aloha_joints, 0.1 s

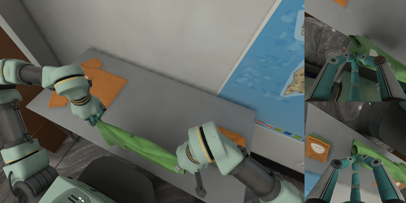R joints 132 46 -87 121 -92 127 125, 314 -198 320, 1 0 -100, 0 100 0, 3, tips 0 -5 147, 9 6 147, -10 7 147. L joints 137 43 -93 121 -87 120 9, 313 178 322, 0 0 -100, 87 -49 0, 1, tips 0 11 144, 6 -5 142, -5 -4 142. Torso joints 210. Base. Camera 160 -128 888, 49 21 -85, 43 -90 3
[2.394, 0.746, -1.631, 2.104, -1.511, 2.088, 0.159, 0.00, 0.000, 0.011, 0.144, 0.006, -0.005, 0.142, -0.005, -0.004, 0.142, 2.308, 0.807, -1.522, 2.116, -1.612, 2.213, 2.190, 0.02, 0.000, -0.005, 0.147, 0.009, 0.006, 0.147, -0.010, 0.007, 0.147, 0.210, 0.000, 0.000, 0.000]

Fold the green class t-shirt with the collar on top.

[2.382, 0.745, -1.639, 2.096, -1.515, 2.084, 0.151, 0.06, 0.000, -0.007, 0.133, -0.013, 0.007, 0.128, 0.013, 0.008, 0.127, 2.300, 0.804, -1.533, 2.106, -1.619, 2.213, 2.179, 0.20, 0.000, 0.021, 0.130, -0.020, -0.011, 0.123, 0.021, -0.012, 0.123, 0.210, 0.000, 0.000, 0.000]
